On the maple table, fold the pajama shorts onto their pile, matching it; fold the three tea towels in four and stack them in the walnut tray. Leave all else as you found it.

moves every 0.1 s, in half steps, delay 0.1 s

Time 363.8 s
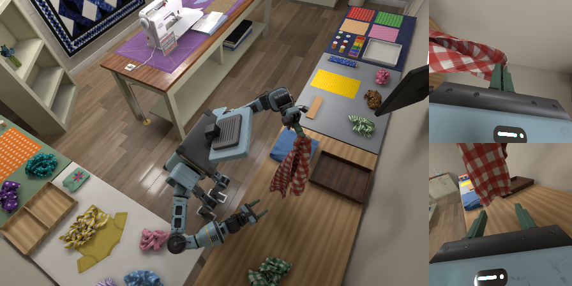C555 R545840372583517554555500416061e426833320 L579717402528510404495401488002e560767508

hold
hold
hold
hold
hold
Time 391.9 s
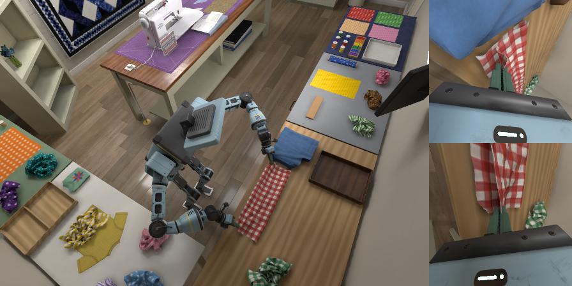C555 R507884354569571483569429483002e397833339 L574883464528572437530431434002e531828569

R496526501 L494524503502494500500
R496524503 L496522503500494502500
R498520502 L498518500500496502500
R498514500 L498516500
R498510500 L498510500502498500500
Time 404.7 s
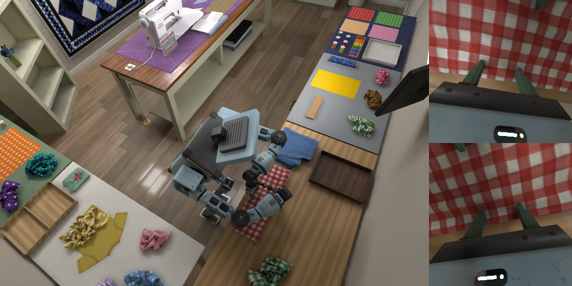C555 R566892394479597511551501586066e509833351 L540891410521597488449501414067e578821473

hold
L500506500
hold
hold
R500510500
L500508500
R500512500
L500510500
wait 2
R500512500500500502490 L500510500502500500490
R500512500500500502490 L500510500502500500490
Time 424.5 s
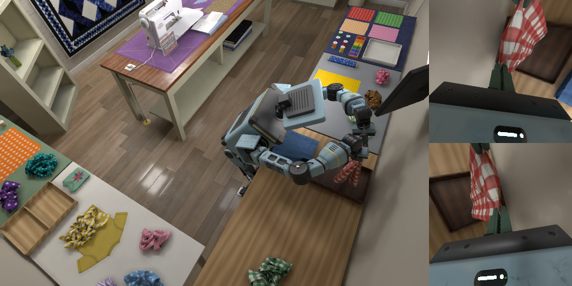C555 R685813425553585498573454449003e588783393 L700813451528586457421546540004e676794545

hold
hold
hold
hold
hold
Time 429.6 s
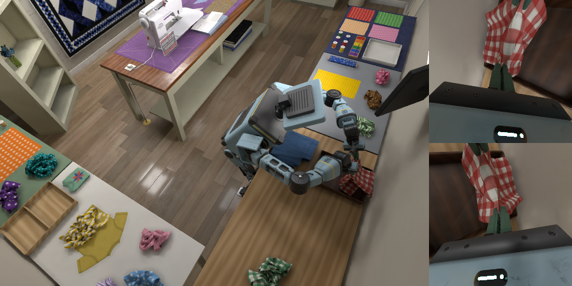C555 R686853424556582495571449452003e589801387 L701853450533583455423551537004e680815552

R466532518503500506500 L468534517503502504500
R468532517503500506500e491504491 L471532519503502504500
R469532519503500504500e495506495 L471530519503502504500
R469532519503500504500e495506495 L468532517503502506500
R468534517503502506500 L468534517503502506500
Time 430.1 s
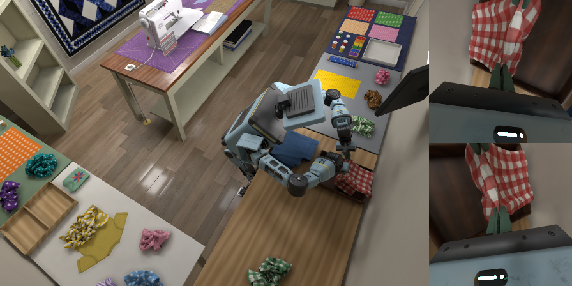C555 R678860429554584497572452450003e587803385 L693860454530585457422548539004e680818555

R470528515503502504500 L470528517503502504500
R470530517503500504500 L470532517505502503500
R472528517503500504500 L472530517503500504500
R472530515503500506500 L472528517503500504500
R472528515503500506500 L472528517503502506500
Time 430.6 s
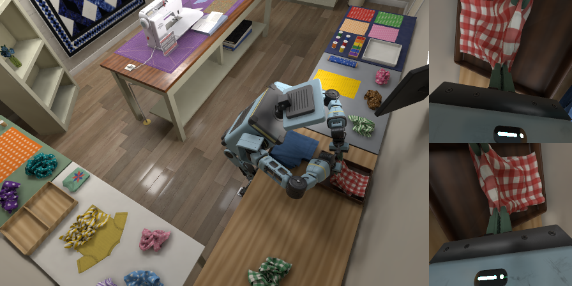C555 R670870434550587499574456449003e586807383 L685870459526587459420544541004e680823559

R470528517503500504500 L472530515503502506500
R470530517503500504500 L470530517503500506500
R468532517503498506500 L469530519503500504500e499508508
R469530519503498506500 L468530517503502504500
R469530519503500506500e500510498 L468530517503502506500
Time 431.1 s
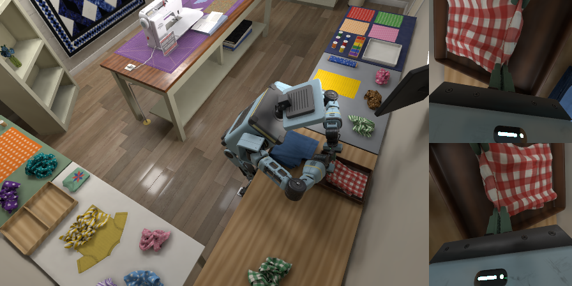C555 R661878438546589501576461448003e585811382 L676878464522589460419540543004e680826561

R470530517503500506500e502508502 L470530517505500505500
R474526514503500506500 L474528516505500505500
R478522514503500504500 L478522514
R483518509503500504500 L483516511501500504500
R489510506 L489510506
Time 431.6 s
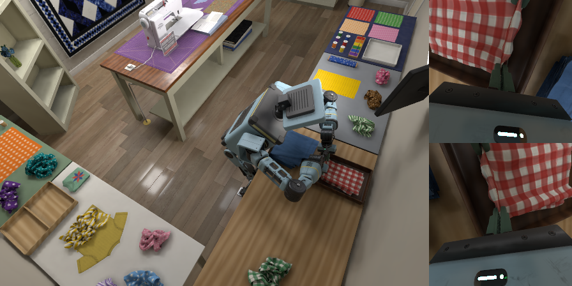C555 R655884442543590503578465448003e585813382 L670884468519591463418535544003e679829563

R494504503
L498502500
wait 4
L502500500
hold
hold
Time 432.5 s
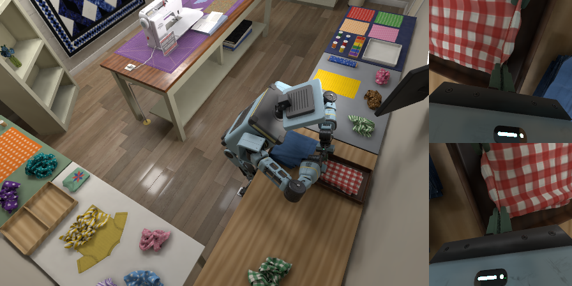C555 R653886443542591504578466447003e585814382 L669886468518591463417534544003e679830563

hold
R500504500498500498500 L502502500500500498500
R502506500497500494500 L502506500497500496500
R502508500497500494500 L502508500497500494500
R502508498497500494510 L502508500497500494510
R502506500499500496505 L500508500499500496505
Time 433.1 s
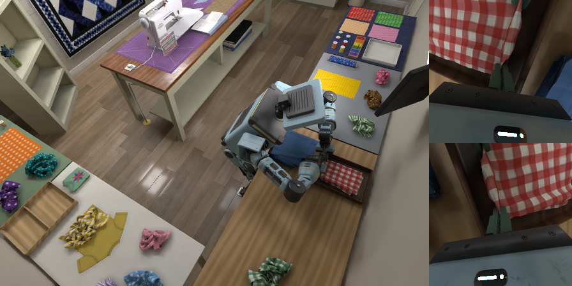C555 R654887443545589502577463448003e585815382 L669886468521590461418538544003e679831563

R502502500500500498511 L500504500500500498511
hold
R500498500 L502500500
L502500500
R500498500500500500508 L500500500500500500507
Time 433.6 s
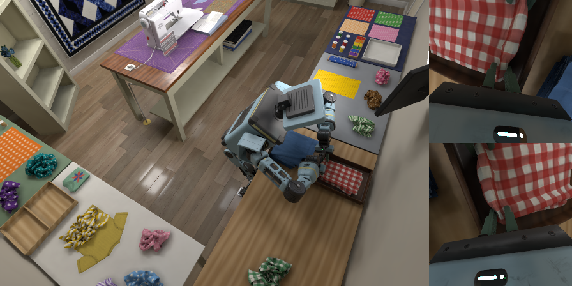C555 R654887443546589502576461448018e585816382 L669887468522589461419539543019e679831563

L500498500
R500498500 L500496500
R498492500 L500492500
R496486501 L496486503
R494476503 L492476503
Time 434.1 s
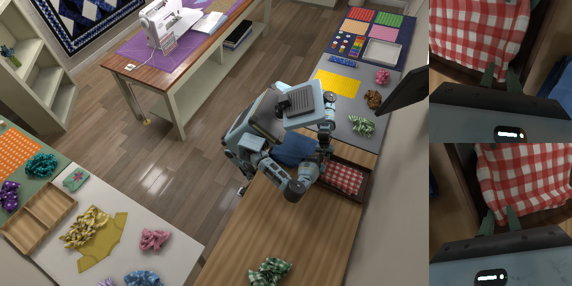C555 R654886443546589502576461448026e585815382 L669886468522589461419539543026e679831563

R490470504 L492468503500500500503
R491464506 L491464506
R489462506500500500504e496470501 L489464508
R486458504 L489456508
R485452504500500502506 L489450510500500502504
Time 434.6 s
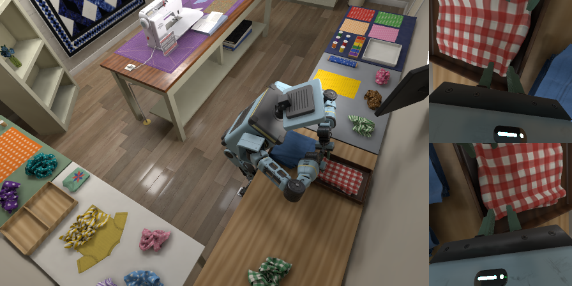C555 R652878444546589502576461448027e584810381 L667878469522589461419539543029e679827564

R482444503 L488444512503500504500e503462506
R478436501501500504503 L486436516503500504503
R476434502 L487432518
R476432502503500504503 L487434520503500504503
R478438501503500504500e477464496 L489440518
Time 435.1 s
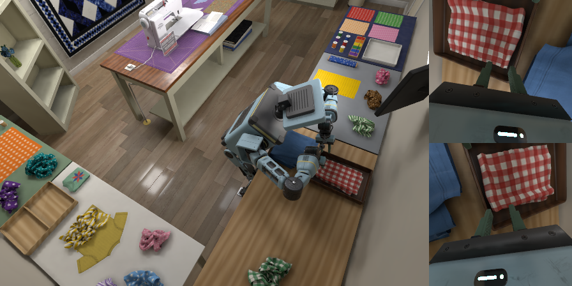C555 R646860445544590502577463448039e578799380 L663860474520590462418537544039e680816567

R482448499501500504500e479464497 L490446514503502504500
R486462498 L494460511
R490474500500498502500 L497474509
R496488501 L499490504
L500496500
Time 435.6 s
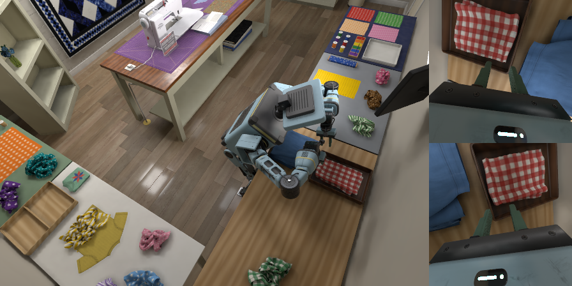C555 R642850445542591504578466448039e574793379 L661850477518591463418534545039e679811569

hold
hold
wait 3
B499498500
B498495500
B497492500
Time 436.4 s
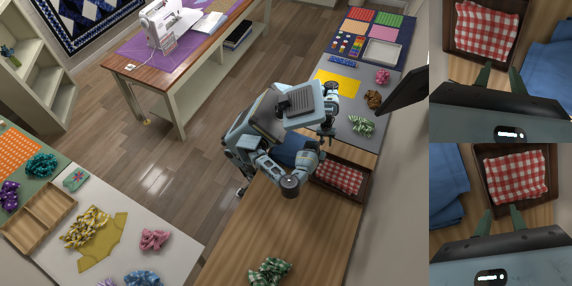C555 R641849445542591504579466448039e574793379 L661849477518591463417534545039e679811568

B497489500
B496486500
R500500498 B495484500
B493482500
B493480499
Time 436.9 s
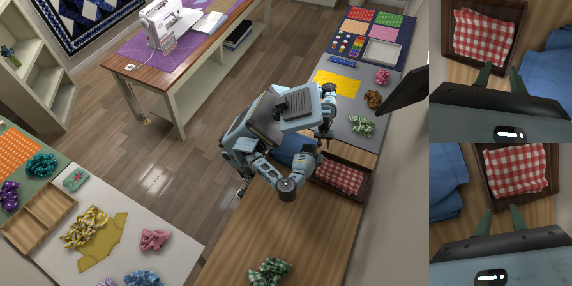C555 R635849439542591504578466448039e568793373 L655849471518591463418534545039e673811562

B492477499
B491475500
B491472500
L498500500 B490470500
B489469499
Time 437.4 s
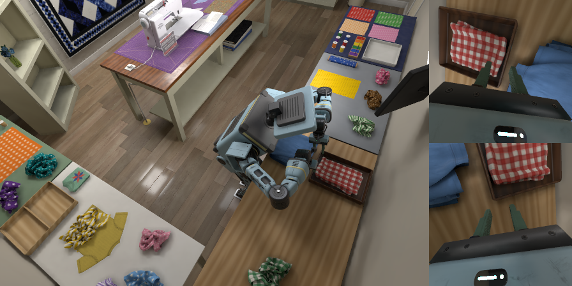C555 R625849430542591504578466448039e559793365 L645849462518591463418534545039e665811555

B489468499
B489466500
B488464500
B487463499
B487462499
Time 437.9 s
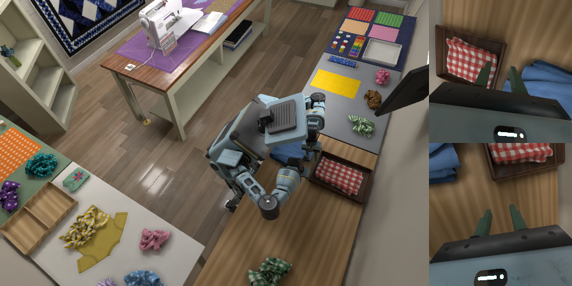C555 R611849417542591504578466448039e545793353 L631849449517591463418534545039e651811542

B487461500
B487461500
B486461499
B486460499
B486459500
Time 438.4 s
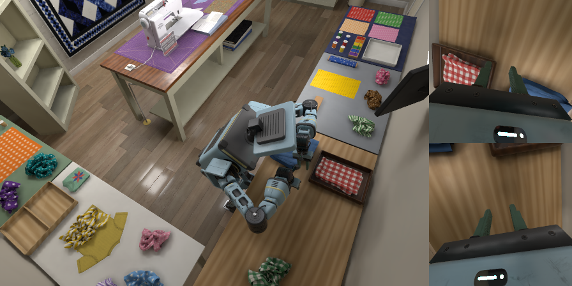C555 R594849401542591504578466448039e528793338 L614849433517591463418534546039e634811526

B486460500
B487460499
B487461499
B487461500
B487462500
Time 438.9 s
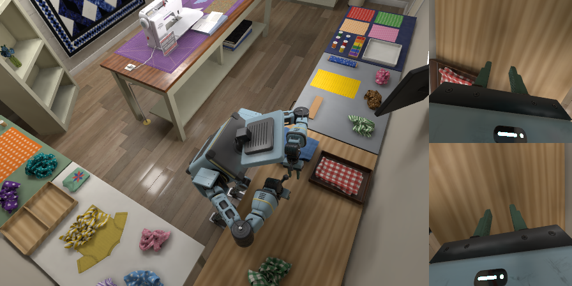C555 R577849386542591504578466448039e511793322 L597849418517591463418534546039e617811510

B487463499
B488464499
B488466500
B489467500
B489469500
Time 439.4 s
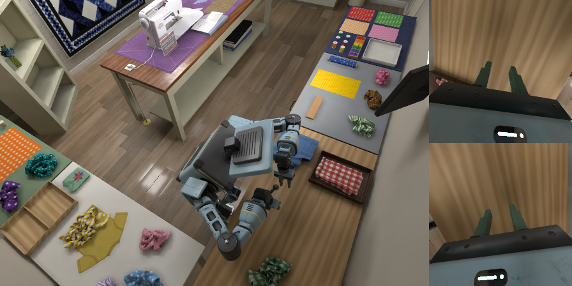C555 R562849372542591504578466448039e495793308 L581849404517591463418534546039e602811496

B490471499
B491473499
B491474500
B492476500
B493479500
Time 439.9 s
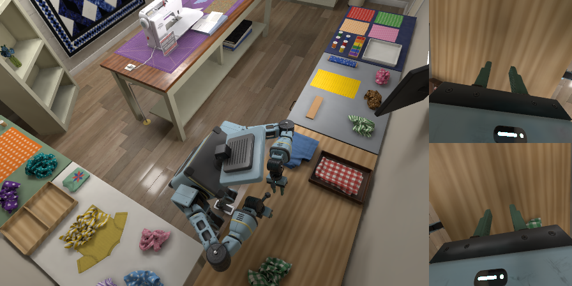C555 R550849361542591503578466447039e483793297 L569849393517591463418534546039e590811485

B494482500
B494484500
B495486499
B496489500
B498492500
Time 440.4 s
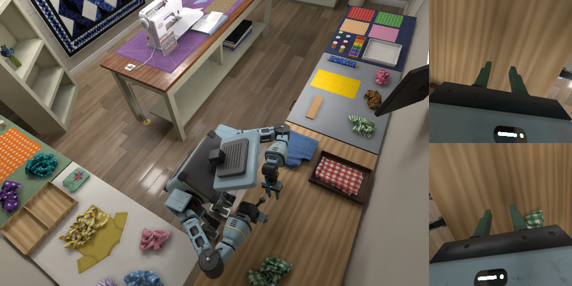C555 R542849354542591503578466447039e475793290 L562849386517591463418534546039e582811478

B499495500
hold
hold
hold
R501500496498498500500 L500500502498498500500
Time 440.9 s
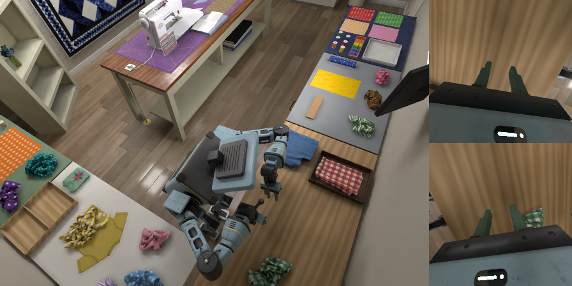C555 R541849353542591503578466447039e473793288 L561849385517591463418534546039e580811476

R501502492496496501500 L503500506498496500500
R501502484494494501500 L504498512496494503500
R502502477492490499500 L504498515495490505503
R503504469490488500500 L507498519491488506500
R502506463486484500500 L508496523489486506500
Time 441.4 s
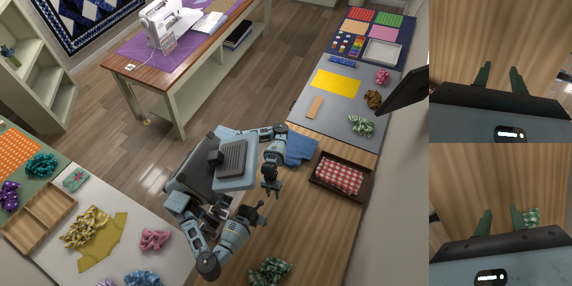C555 R542850349542591501581463454039e472794287 L562849388517590461415534540042e580812480

R503504457484482503500 L511496529489482506500
R505504453482480503500 L511496533487480508500
R504506447480478503500 L512496535485480510500
R505508444478476503500 L514496536485478510504
R505508441478474503500e479498493 L514496538484476513500
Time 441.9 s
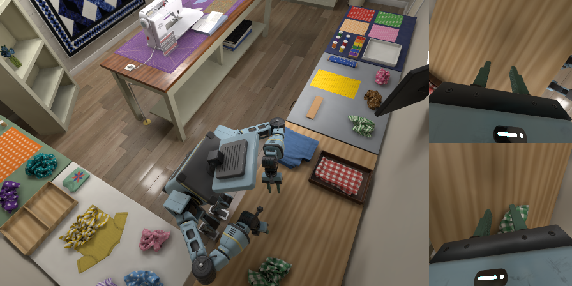C555 R543851335540592493589460479039e466796284 L565848397519586452406530517046e576815496

R504506439476474504500 L515494540482476513500
R506506436476474504500 L515494542482476515500
R506508436477472506500 L515492544482476515503
R506508434475472508500 L515494544482476515500
R506508434475472508500 L515494542482476515500
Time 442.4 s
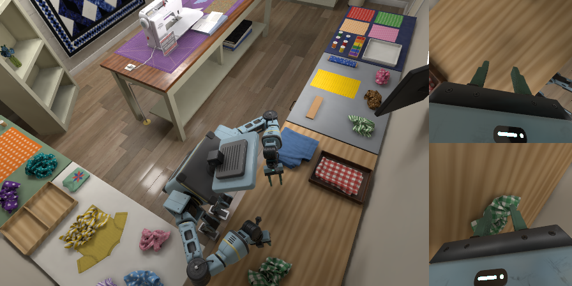C555 R544853319538591485592462508039e461796282 L569846408520580443402519493049e569817512

R506506436477474508500 L515496542482478517500
R504506439477474508500 L515494542482480517503
R504506439477474508500e489500498 L515494540482480517500
R505506442479476509500e489496498 L514494538482480515500
R506506446481478509500e494498499 L512494535484482515500
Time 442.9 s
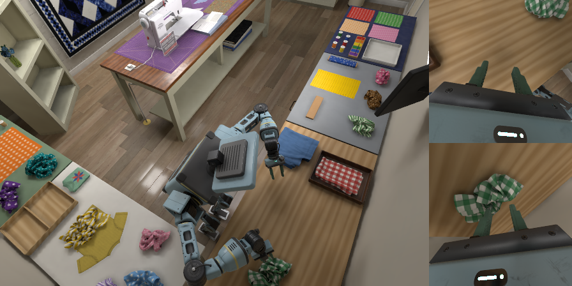C555 R545855301536590474588476540039e456797281 L573844420521572433405500470052e552817532

R504506451483480507500 L511496533486484514500
R503504455485482506500 L511496529488486514500
R504504461485484506500 L510496527488488512503
R505504467487486506500 L510496523489490510500
R502504475491488506500 L507498519493492507500
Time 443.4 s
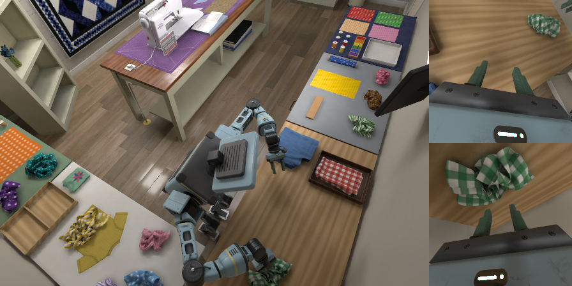C555 R546856289535588467581489557039e455798280 L576843428521566428410484459055e541815540

R501502482494492503500 L504498512495494507500
R500500488496496503500 L501500506
R501500494
hold
hold
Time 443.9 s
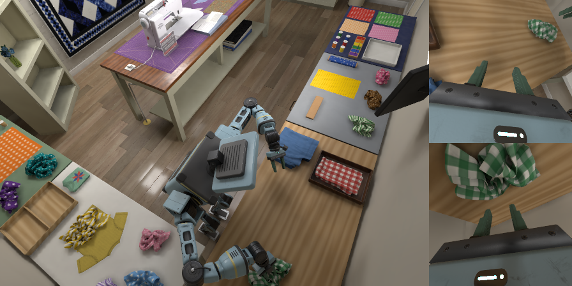C555 R546857286534587466579492560039e455798280 L577843429521565427412481457055e539815542

L500500500
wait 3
R498500500504502497500
R498500498508506497500
R495500495510508496500
R495500493512508496500
R495500493514510496500
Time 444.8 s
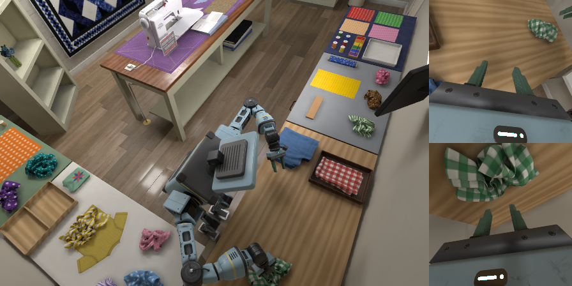C555 R546857285535589470582486556039e452799279 L577843429521565427412481457055e539815542

R493500495517512495500
R493498493519514493500
R491498491521516495500
R491500491523518494500
R491500491525518494500
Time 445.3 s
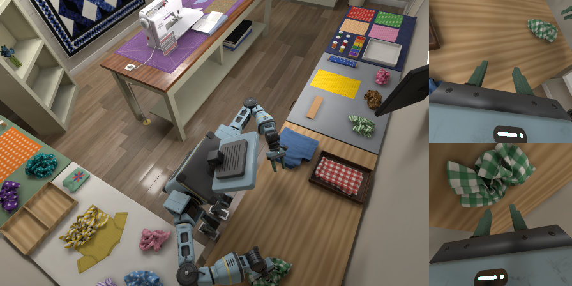C555 R544856284536591480587474542039e448801278 L577843429521565427412481457055e539815542

R491500491525520494497
R491498491528520496500
R491498491528520496500e479504497
R491498491528522498500
R491498493528522498500
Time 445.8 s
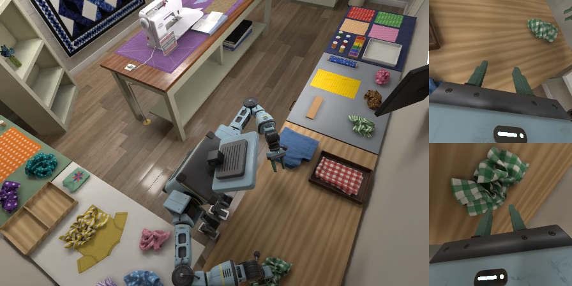C555 R541856281539592498591462514036e442804277 L577843429521565427412481457055e539815542

R489500494528522498500
R491500493528522500500
R491498495528522500500
R491498497529520502500
R493498497527520502500
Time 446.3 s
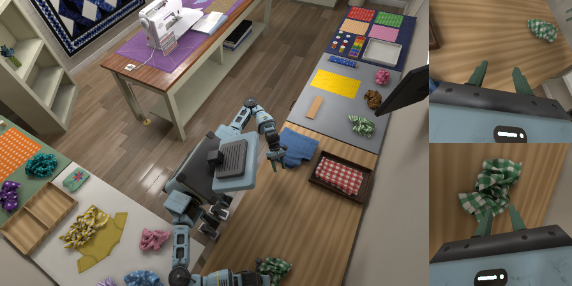C555 R539856280541590512591461487036e439806276 L577843429521565427412481457055e539815542

R494498499525520502497
R494500501523520502500
R496500501523518502500
R496500503521518505500
R497502505521518505500
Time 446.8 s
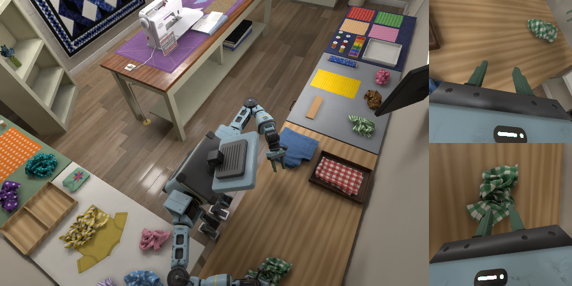C555 R537856280542587526587470461033e437808276 L577843429521565427412481457055e539815542

R499504506521518505500
R499508508521518505500
R497510509521520507500
R497512509524522508500
R497514509524522508500
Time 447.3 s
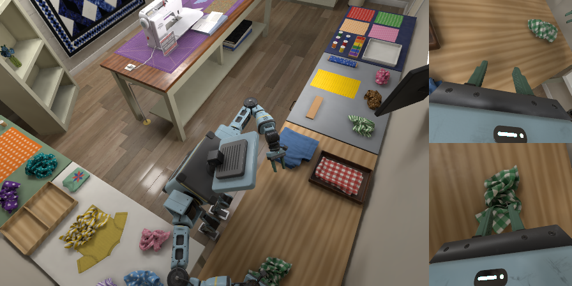C555 R536858282543583535579485440033e436810276 L577843429521565427412481457055e539815542

R497516509524520508500e496502499
R498516511524520508500
R498516511524520508500
R496520511524520510500
R498520511522520511500
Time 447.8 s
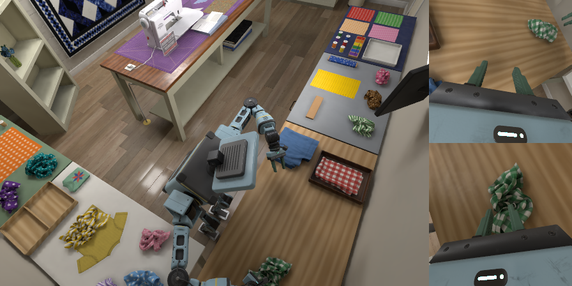C555 R536862285544578544567503426033e436812276 L577843429521565427412481457055e539815542

R498520511522520511500
R497520509522518511500
R497520509520516511500
R500518510518516511500
R500518510518514509500
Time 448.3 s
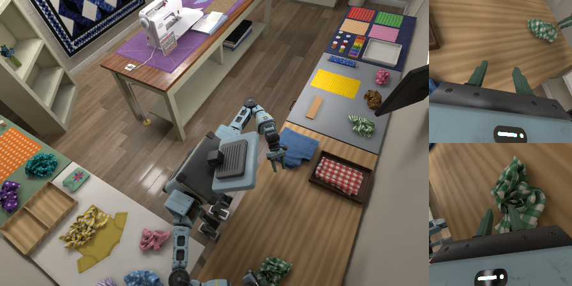C555 R535868287545573552551527418033e436815276 L577843429521565427412481457055e539815542

R499516508517514507500
R499514506515512508500
R499514506511510508500
R499510506509508507500
R499508504509506505500
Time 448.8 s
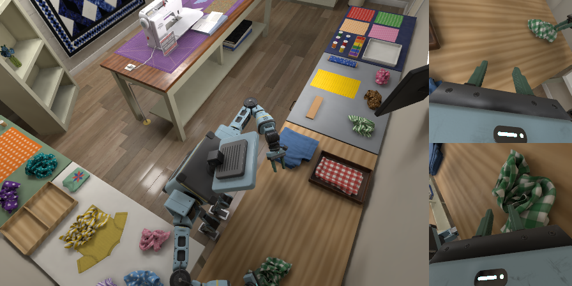C555 R535871289545569556539541418033e436817276 L577843429521565427412481457055e539815542

R498506502507504503500
R500504502
R500502500500502502500
hold
R500500500500500500500
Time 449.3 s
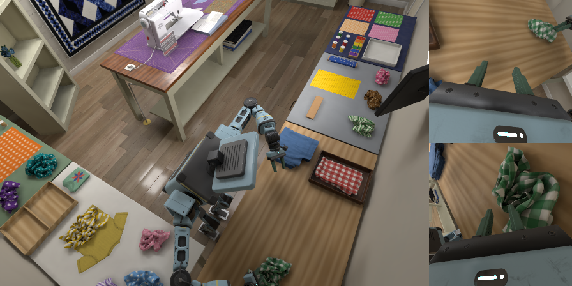C555 R535872290545568557537544418033e436817276 L577843429521565427412481457055e539815542

hold
R502500502500500500495
R505502505
R507506509500500500494
R510512515
R513514518
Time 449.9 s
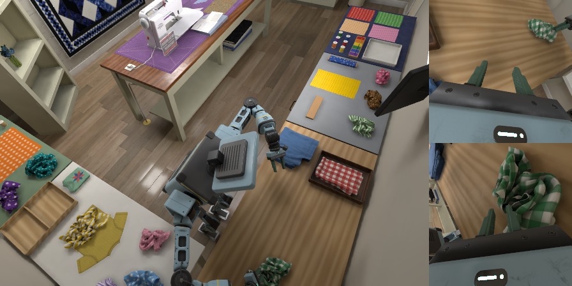C555 R536873291545568557537544418025e437818276 L577843429521565427412481457055e539815542

R513516518
R513516516
R511518517e512502500
R513518516e516498501
R510516515
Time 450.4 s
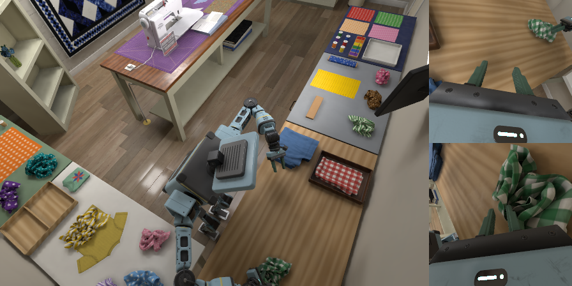C555 R540879296545568557537544418025e441819276 L577843429521565427412481457055e539815542

R510514511
R506516509
R505506505
R502502502
hold
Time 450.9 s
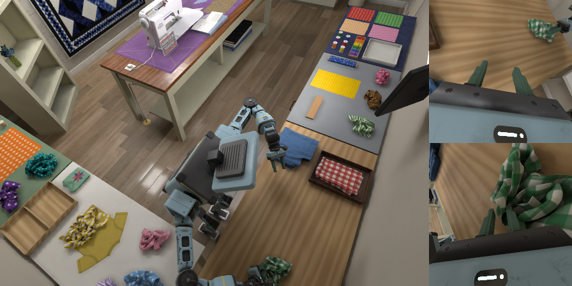C555 R542881298545568557537544418025e443819276 L577843429521565427412481457055e539814542

hold
hold
hold
R500500500500500500494
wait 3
R500500500500500500489
